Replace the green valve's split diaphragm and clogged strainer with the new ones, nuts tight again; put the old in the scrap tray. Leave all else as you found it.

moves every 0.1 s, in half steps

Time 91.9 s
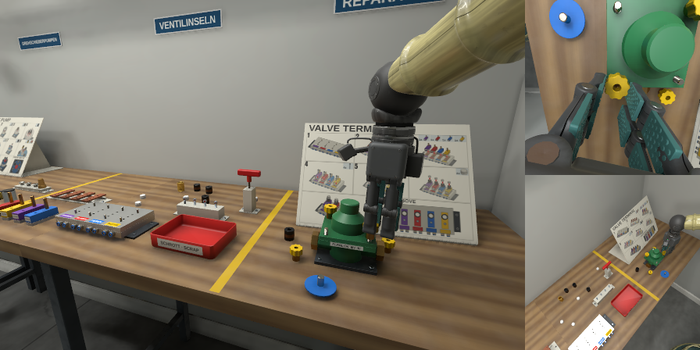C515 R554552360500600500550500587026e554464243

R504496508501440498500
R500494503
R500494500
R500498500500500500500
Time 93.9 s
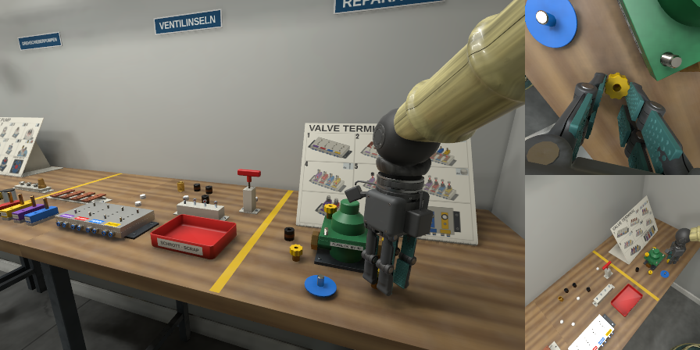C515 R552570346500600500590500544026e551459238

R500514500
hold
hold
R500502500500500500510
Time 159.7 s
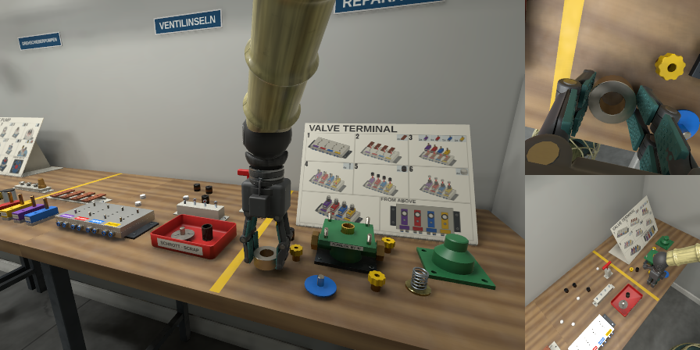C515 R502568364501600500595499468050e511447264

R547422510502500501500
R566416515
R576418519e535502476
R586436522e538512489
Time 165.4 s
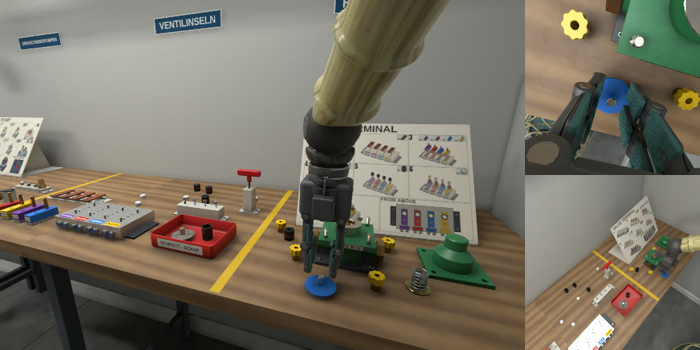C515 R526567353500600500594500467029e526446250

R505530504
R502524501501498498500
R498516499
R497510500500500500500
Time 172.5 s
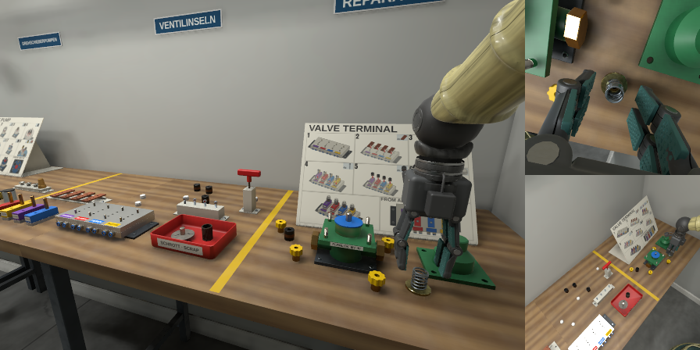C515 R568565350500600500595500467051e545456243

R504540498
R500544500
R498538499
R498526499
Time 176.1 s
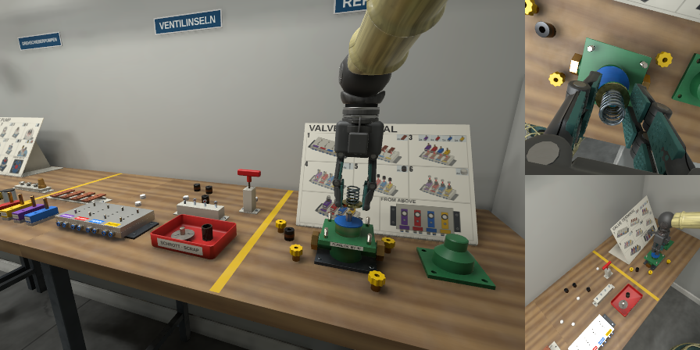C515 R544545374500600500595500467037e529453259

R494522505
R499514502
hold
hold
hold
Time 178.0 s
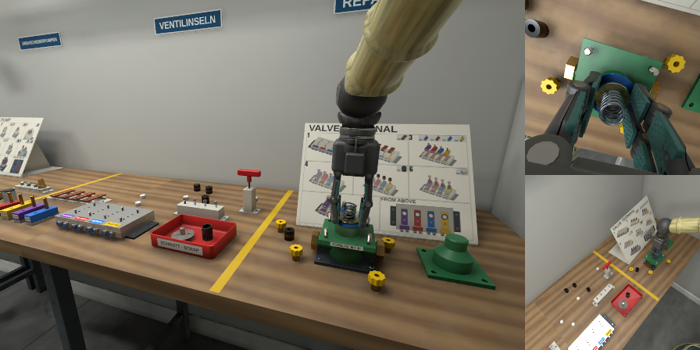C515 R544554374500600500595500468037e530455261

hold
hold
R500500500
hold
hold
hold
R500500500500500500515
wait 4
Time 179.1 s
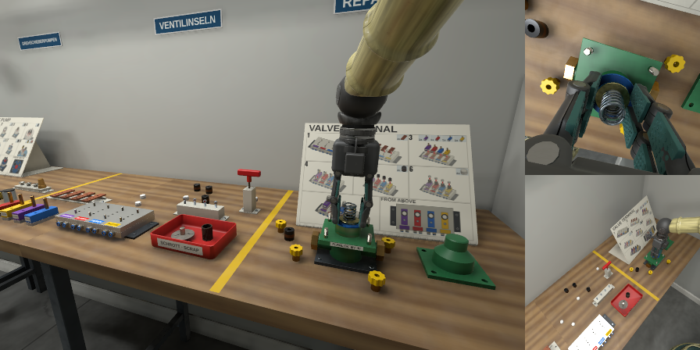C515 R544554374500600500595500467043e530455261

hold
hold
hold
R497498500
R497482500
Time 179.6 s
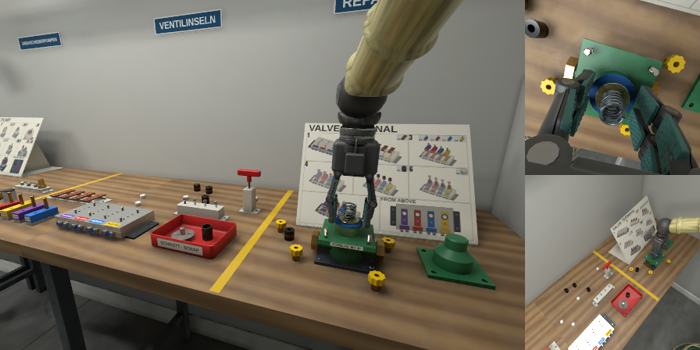C515 R544553374500600500595500467052e530455261

R500462500
R504442498
R511434498
R536452495
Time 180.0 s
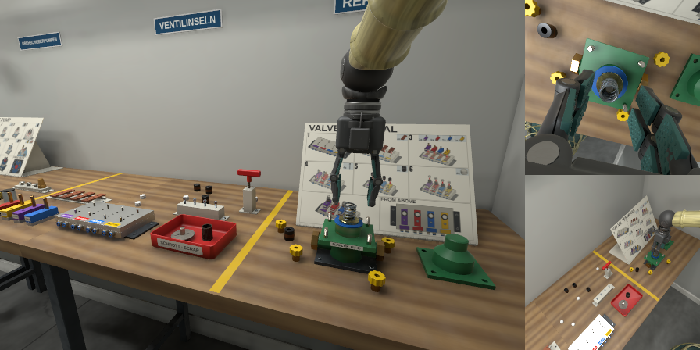C515 R546541374500600500595500468052e528452259

R566478489
R595506484e548522489
R610524480e557532490
R616540479e559538494
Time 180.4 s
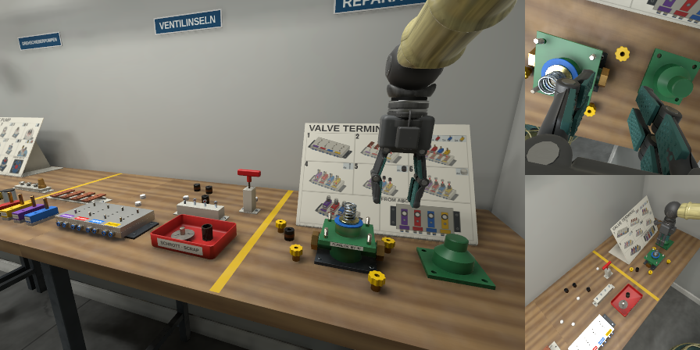C515 R567543370500600500595500468052e537457256

R613548480e555540496
R603550482e550540500
R592546484e544538501
R572536487e532530501
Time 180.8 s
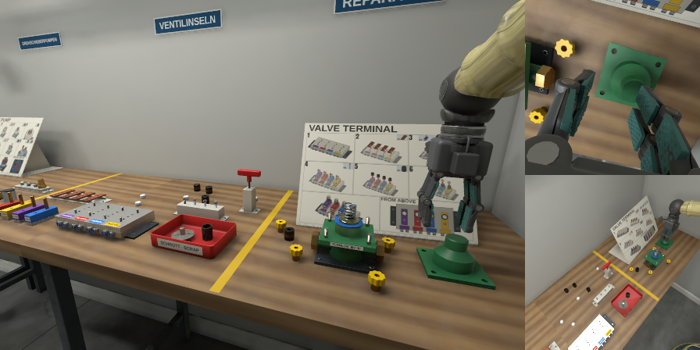C515 R589553366499600500595501468052e549466256

R548524489e522522501
R522510494
hold
R499498502
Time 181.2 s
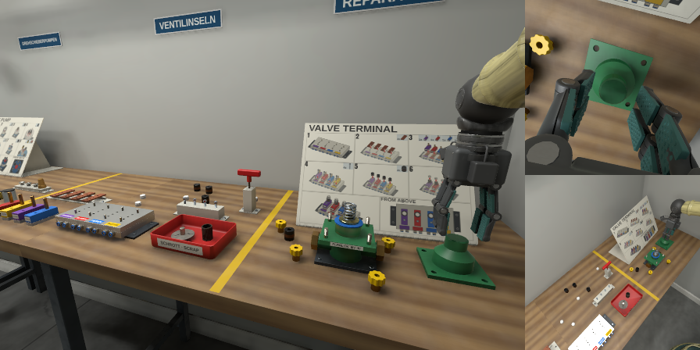C515 R593556365500600500595500468052e552469256

hold
R499502502
R499512502500502500500
R500524503
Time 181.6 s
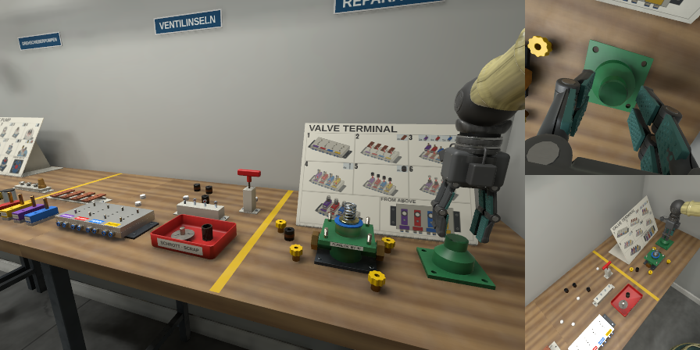C515 R594557365500600500594500467052e552469256

R502532501
R502530501
R500518500
hold
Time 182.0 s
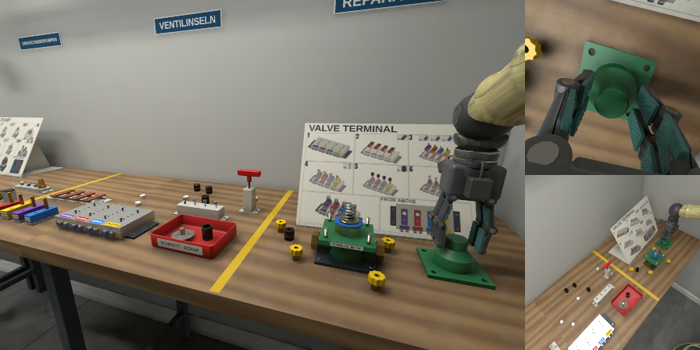C515 R594563366500600500594500467052e553471258

hold
R498498499500500500476
hold
hold
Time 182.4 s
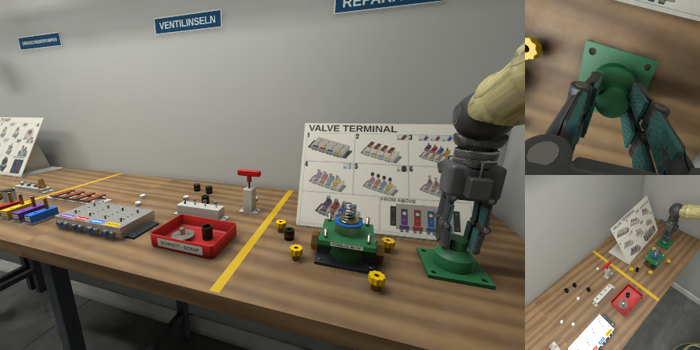C515 R594563365500600500594500467034e553471257

hold
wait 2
R499478502500500500490
R496454502
R483422502
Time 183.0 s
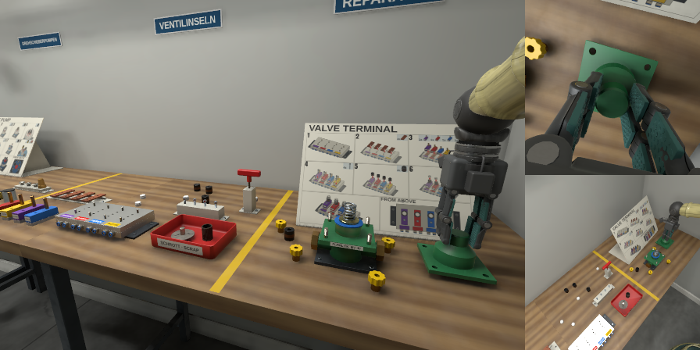C515 R594558366500600500594500467034e552469257

R468400506e475466486
R444394511e466460489
R422404514e455458494
R405420516
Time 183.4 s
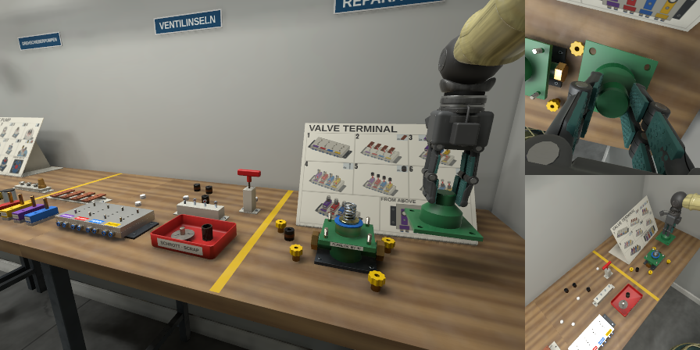C515 R582538368500600500594500467034e544461255

R396428519
R393432520
R394436521
R401454518e454472505
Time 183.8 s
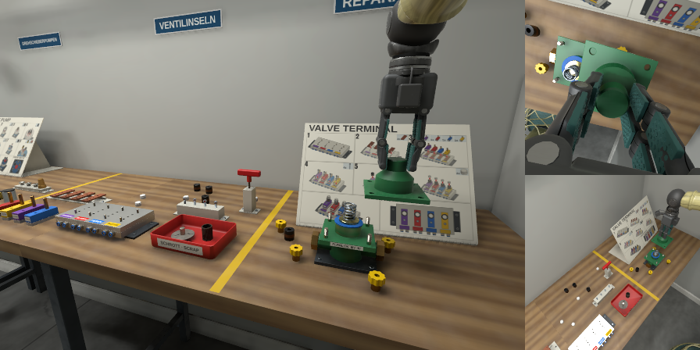C515 R560523372500600500594500467034e531452255

R411480516e464480505
R436524512500502500500e477492508
R457558508
R478572503
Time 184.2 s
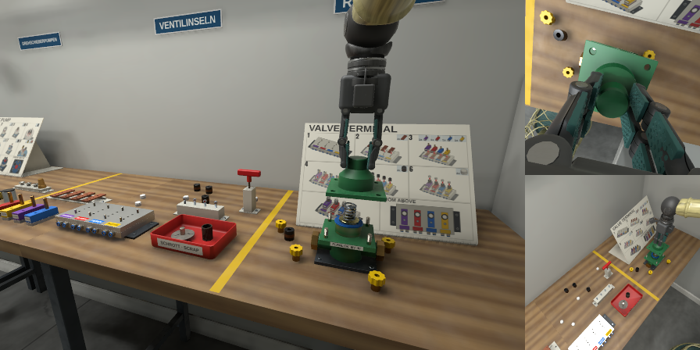C515 R544527374501600500594499466034e525450257

R493568500
R498552499
R500534500
R500514500
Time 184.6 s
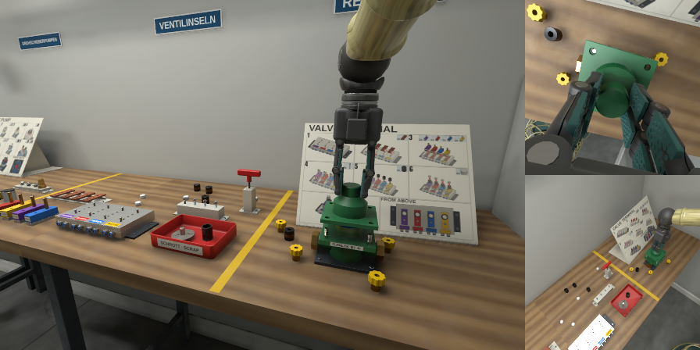C515 R544539375500600500594500466034e527452259

hold
hold
hold
hold
R498502499
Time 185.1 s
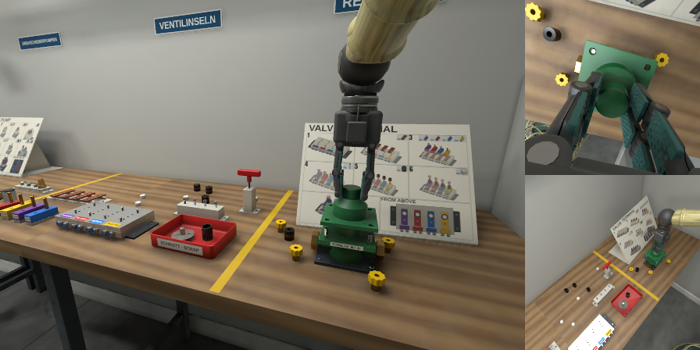C515 R544540375500600500594500466034e527452259

R497506498
R497508498
R498506499
R500506500
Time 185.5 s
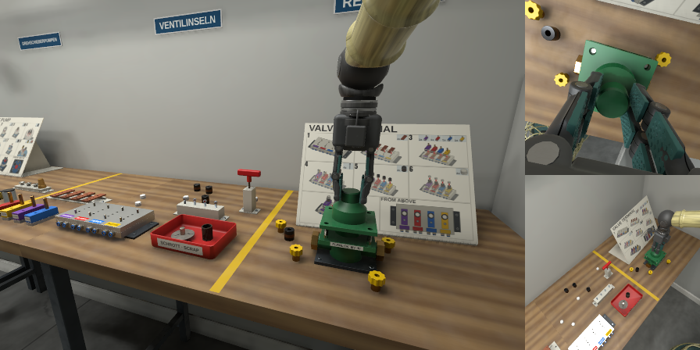C515 R543542374500600500594500466034e527452259

R500508500
R498510499
R498508499
R500508500
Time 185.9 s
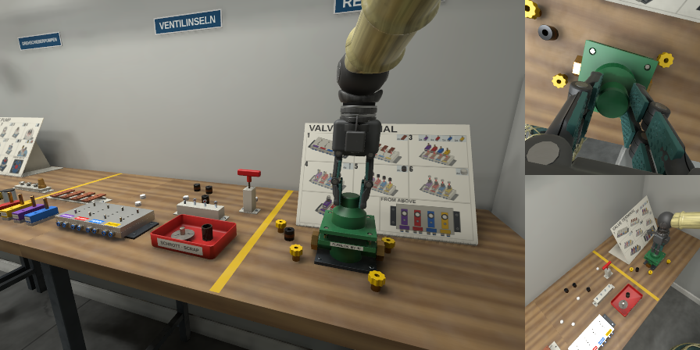C515 R543544374500600500594500466034e527452260

R500508500
R498508499
R498508499
R500508500
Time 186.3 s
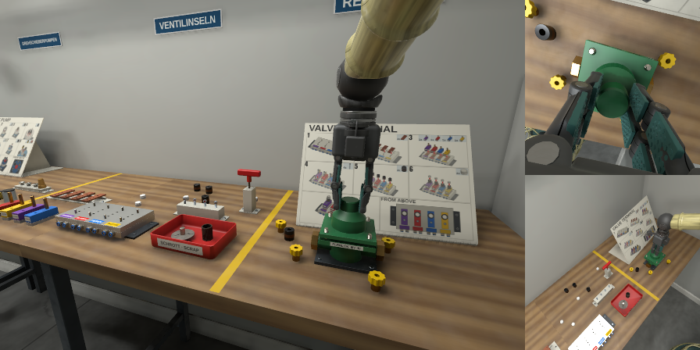C515 R543546374500600500594500466034e527453260

R500506500
R498502499
hold
hold
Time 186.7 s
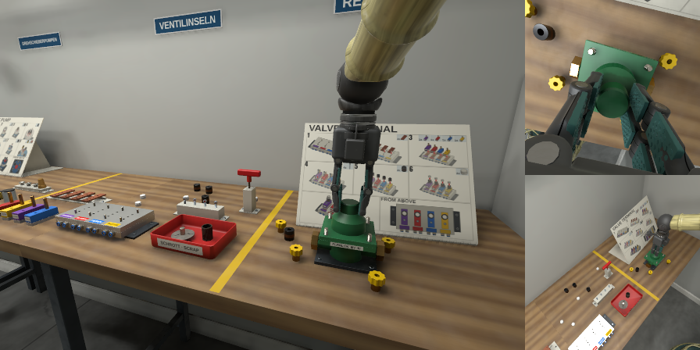C515 R543547374500600500594500466034e528453261

R500498500500500500517
R500500500
hold
hold
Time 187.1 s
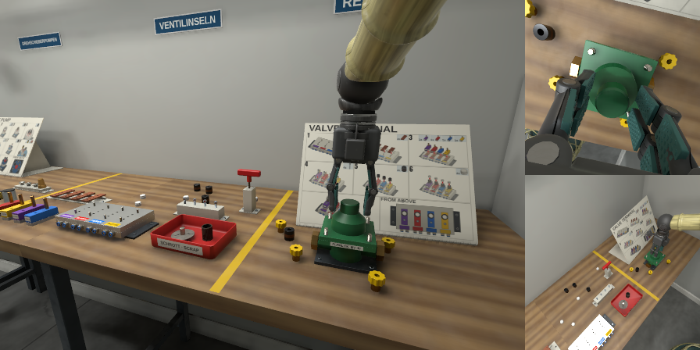C515 R544547374500600500594500466052e528453261

hold
R498488499
R498470499e503498492
R493452500500504500500e494490491
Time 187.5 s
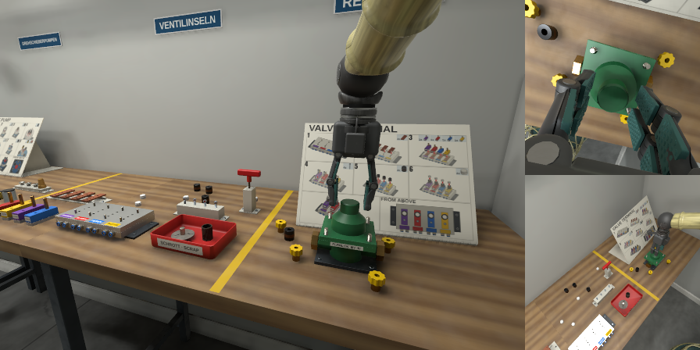C515 R543543374500600500594500466052e528453260

R483442500500512500495e479482492
R464452498500524500500
R444480495500538500492
R435510494498546499500
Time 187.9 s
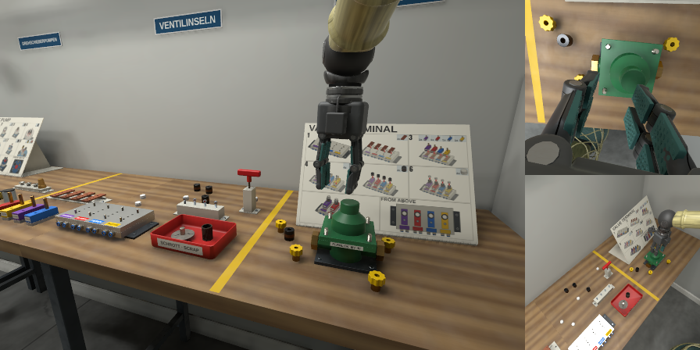C515 R534536373500600500584500446043e520448258

R432534494498548499496
R432558494499550502500
R438578493499546502500
R445588494500540500500
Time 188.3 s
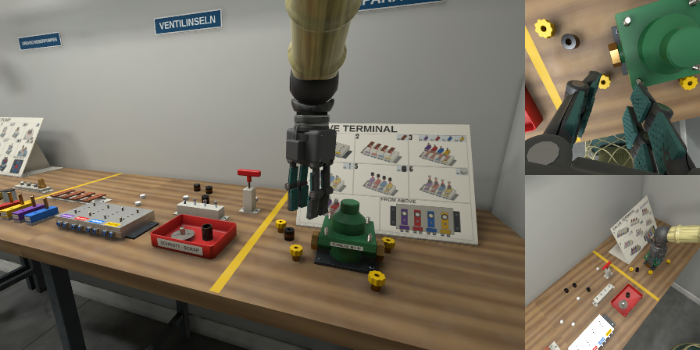C515 R520551372500600500560500420039e506444262

R452586494500534500497e463506530
R464568495500526500500
R476550495500518500500
R487526498500510500500
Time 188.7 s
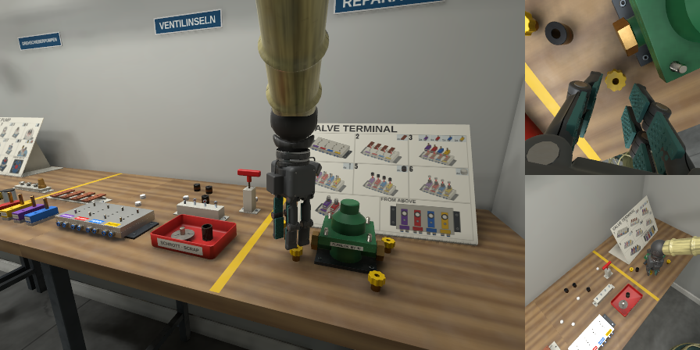C515 R513565371500600499544499410036e499446268

R493508500
R500500500
hold
hold
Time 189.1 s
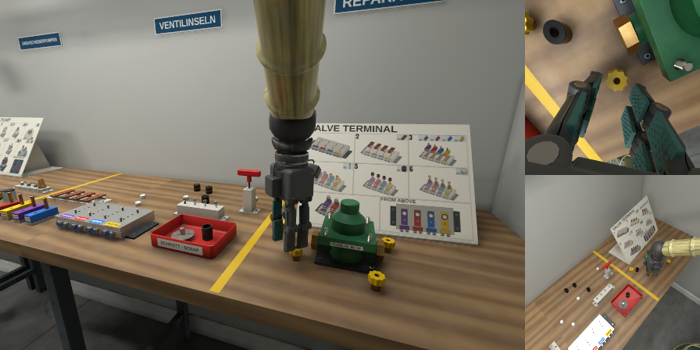C515 R513565371500600500544499410036e498446269

R500506500
R501518498502500501500
R500526497
R500526497
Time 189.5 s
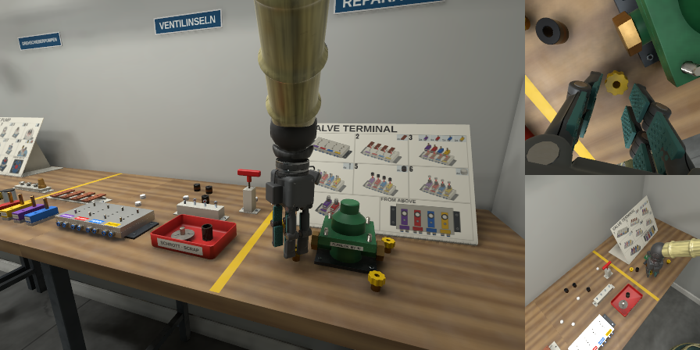C515 R513569371500600500544500410036e499447270

R498518499
hold
hold
R500500500500500500484
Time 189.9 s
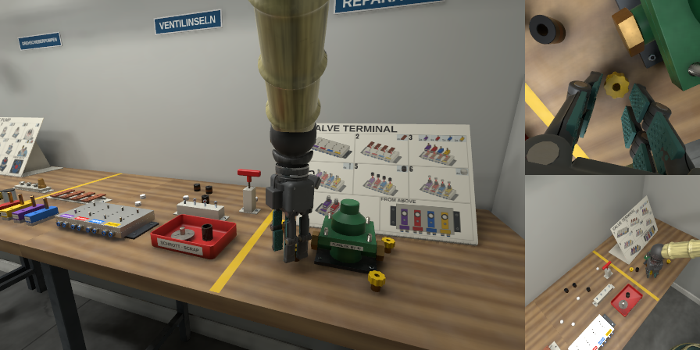C515 R513571371500600500544500410036e499448271

R500500500
hold
hold
hold
hold
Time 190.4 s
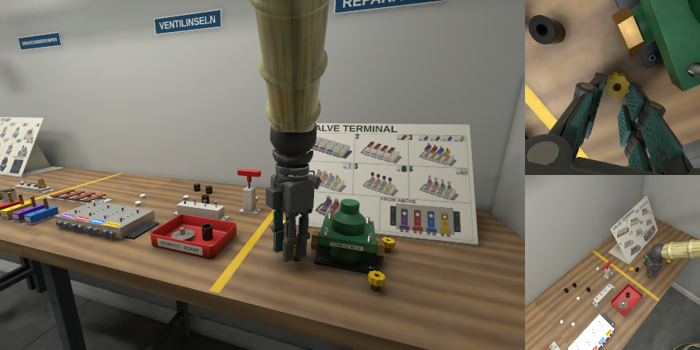C515 R513571371500600500544500410026e499448271

R500480500500500500490
R503456500
R512430497
R524414491
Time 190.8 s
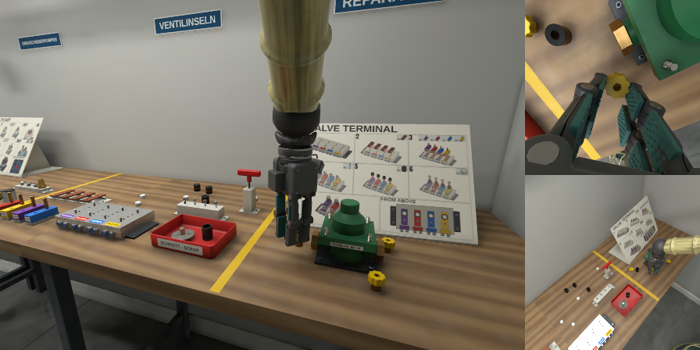C515 R515560371500600500544500410026e498445267

R542412487e520480457
R553424482e527486460
R551448486e524490471
R536470489e516496485
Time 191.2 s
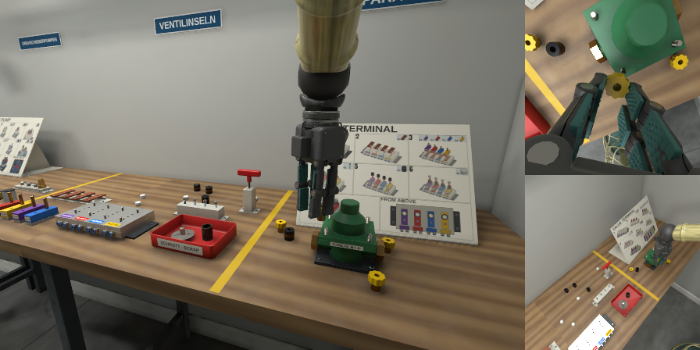C515 R525545367499600500544501410026e503441259

R519486494
hold
hold
hold
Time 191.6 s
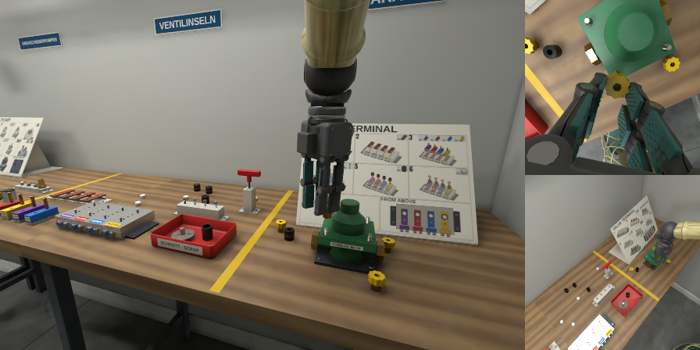C515 R527544367500600500544500410026e504441258

R498502499
R498508499
R500510500
R500512500
